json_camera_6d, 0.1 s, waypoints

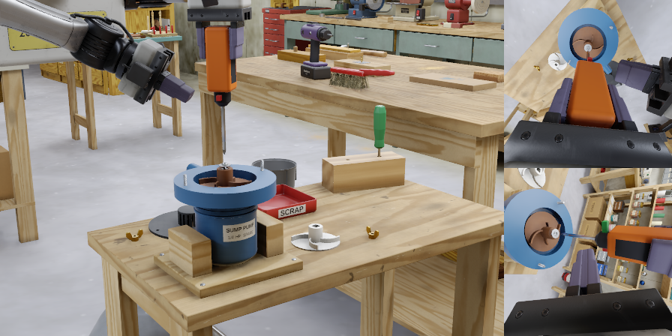R -116 -128 1229, 87 50 1, 48 -82 -30, 0. L -52 -196 1198, 2 96 27, -96 -6 28, 42. Base. Camera 526, -2 -96 -27
{"right": {"position": [-0.116, -0.128, 1.229], "rotation": [0.144, -0.269, 0.952, 0.478, -0.824, -0.305], "gripper": 0.000}, "left": {"position": [-0.052, -0.196, 1.198], "rotation": [-0.289, 0.265, -0.920, -0.957, -0.059, 0.283], "gripper": 0.042}, "base": [0.000, 0.000, 0.000]}

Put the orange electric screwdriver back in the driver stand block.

{"right": {"position": [-0.115, -0.128, 1.229], "rotation": [0.148, -0.280, 0.949, 0.479, -0.819, -0.316], "gripper": 0.000}, "left": {"position": [-0.052, -0.198, 1.198], "rotation": [0.160, 0.262, -0.952, -0.987, 0.057, -0.150], "gripper": 0.032}, "base": [0.000, 0.000, 0.000]}
